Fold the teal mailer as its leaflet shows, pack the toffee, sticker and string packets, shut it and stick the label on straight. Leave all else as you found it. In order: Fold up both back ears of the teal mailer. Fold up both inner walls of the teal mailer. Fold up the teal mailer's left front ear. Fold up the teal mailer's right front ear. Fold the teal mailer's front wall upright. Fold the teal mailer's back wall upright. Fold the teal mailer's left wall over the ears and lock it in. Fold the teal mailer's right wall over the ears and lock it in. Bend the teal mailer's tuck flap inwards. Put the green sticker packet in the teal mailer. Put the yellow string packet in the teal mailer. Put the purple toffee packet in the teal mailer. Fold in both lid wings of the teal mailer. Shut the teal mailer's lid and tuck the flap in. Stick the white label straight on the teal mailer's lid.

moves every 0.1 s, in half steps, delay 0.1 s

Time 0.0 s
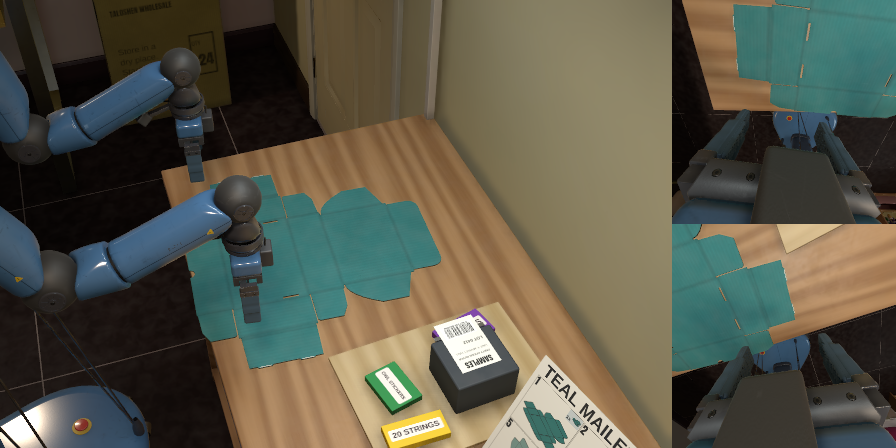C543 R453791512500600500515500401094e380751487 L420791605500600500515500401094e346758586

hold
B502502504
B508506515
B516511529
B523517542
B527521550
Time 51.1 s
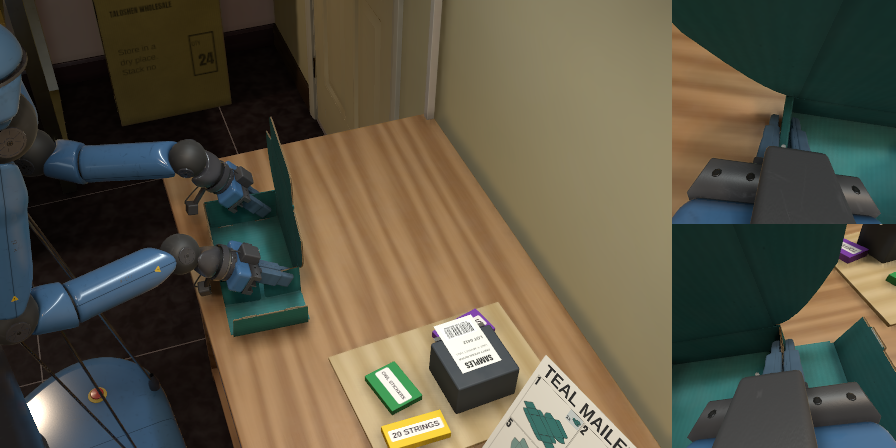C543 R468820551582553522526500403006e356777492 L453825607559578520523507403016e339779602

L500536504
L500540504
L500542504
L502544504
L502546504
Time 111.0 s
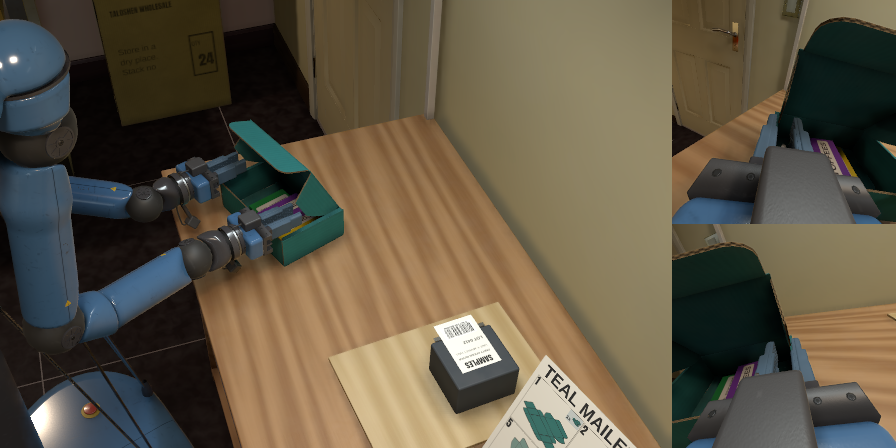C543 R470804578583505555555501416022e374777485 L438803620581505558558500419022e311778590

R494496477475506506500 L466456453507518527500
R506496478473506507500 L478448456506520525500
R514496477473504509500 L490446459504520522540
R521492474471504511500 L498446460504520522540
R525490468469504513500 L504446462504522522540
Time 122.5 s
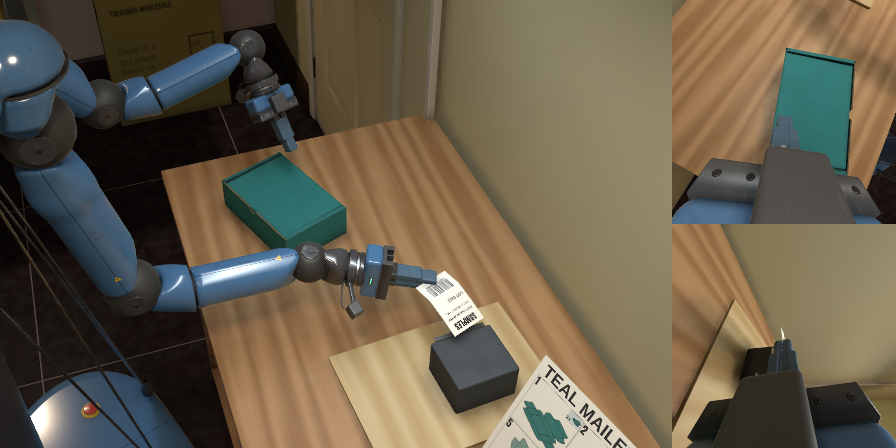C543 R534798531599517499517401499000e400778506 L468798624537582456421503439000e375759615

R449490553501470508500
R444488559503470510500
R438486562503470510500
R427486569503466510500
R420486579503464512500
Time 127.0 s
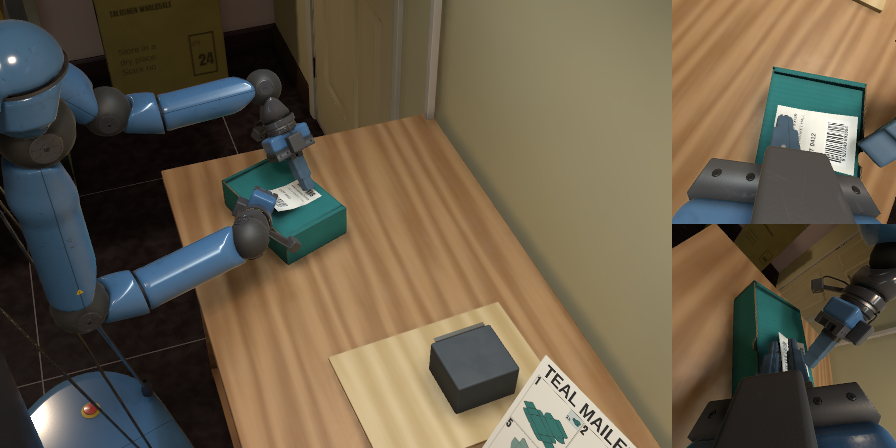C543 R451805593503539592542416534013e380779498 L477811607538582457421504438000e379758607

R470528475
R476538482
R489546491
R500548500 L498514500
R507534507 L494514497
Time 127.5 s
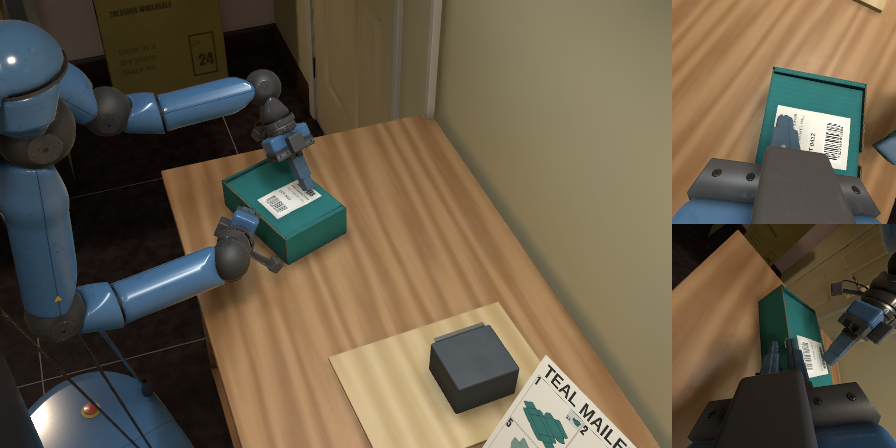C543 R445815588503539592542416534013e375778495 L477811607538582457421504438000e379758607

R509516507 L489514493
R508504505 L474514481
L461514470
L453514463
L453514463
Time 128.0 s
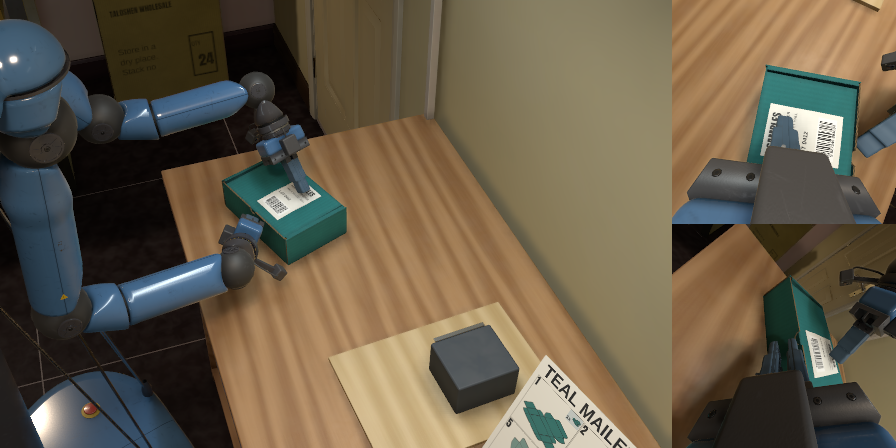C543 R446818589503539592542416534013e376778496 L472811603539582458422506438000e372764604

L455516464
L457514464
L455514464
L457514464
L465514470
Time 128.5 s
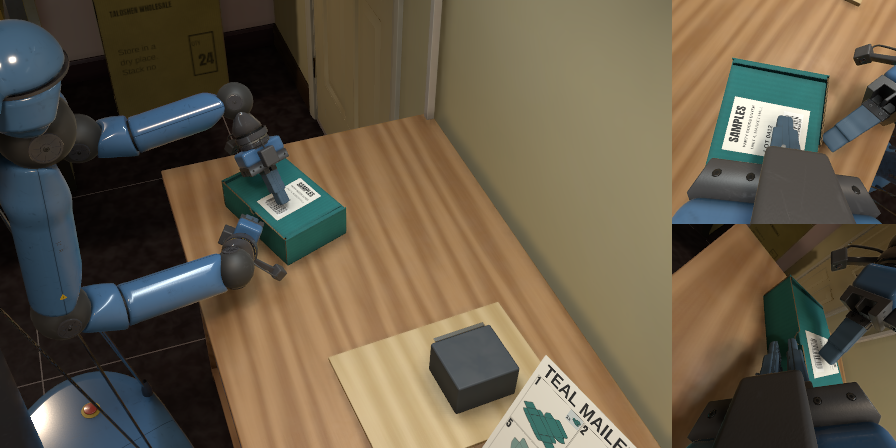C543 R446818589503539592542416534013e376778496 L462811595540582458422506438000e361771599

L474514477
L483514486
hold
hold
hold
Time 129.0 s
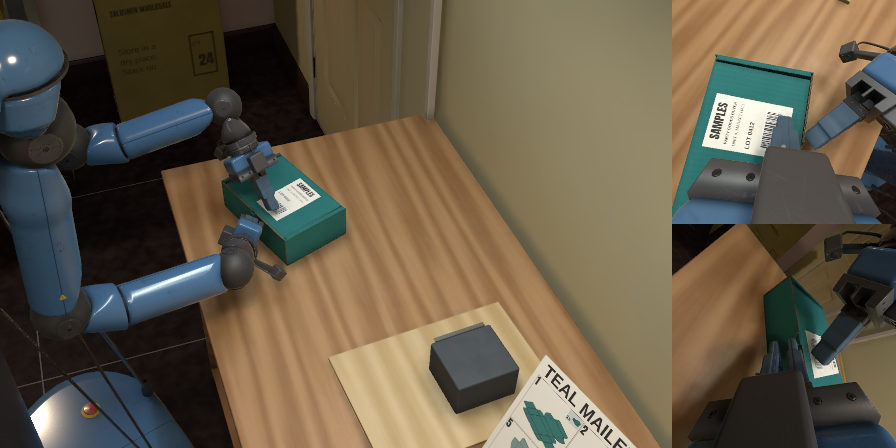C543 R446818589503539592542416534013e376778496 L458812592539582458422505438000e359772598

L494486497
R500498500 L494460501498500504540
R487490485 L496442516
R477480470500500500527 L491444529
R485466466 L484452539
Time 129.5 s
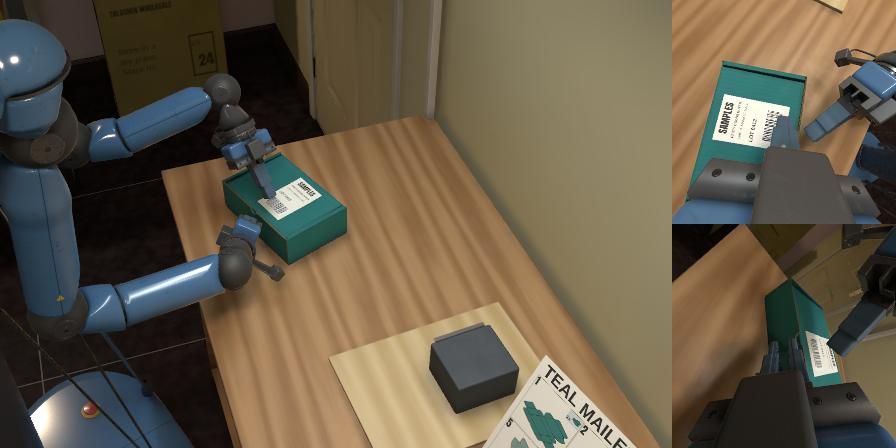C543 R443816585503539592542416534013e372778494 L457801596538582457422503438010e360771599

R499456470 L482460544
R506460476 L483462549
R506470482 L485466547
R503484490 L491480527
L495494508
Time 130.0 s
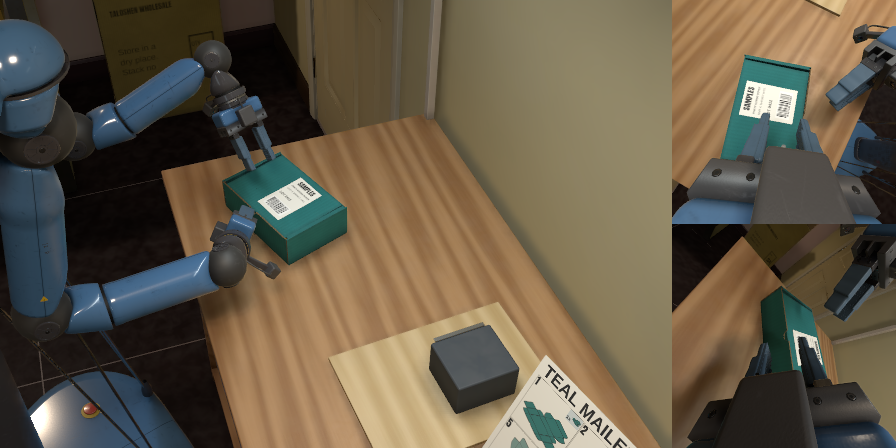C543 R444807580503539592542416534040e369777494 L453792607538582457422503438040e360770604

hold
hold
hold
hold
hold
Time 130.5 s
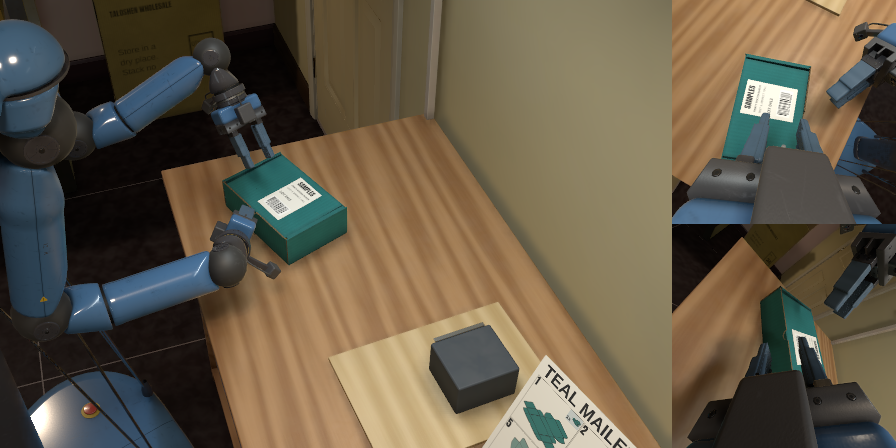C543 R444807579503539592542416534040e369777494 L453792607538582457422503438040e360770604

hold
hold
hold
hold
hold
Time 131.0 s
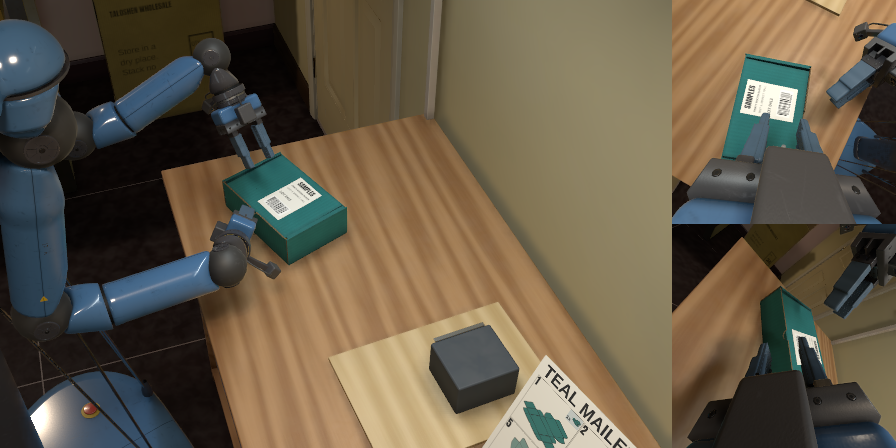C543 R444807579503539592542416534040e369777494 L453792607538582457422503438040e360770604

done
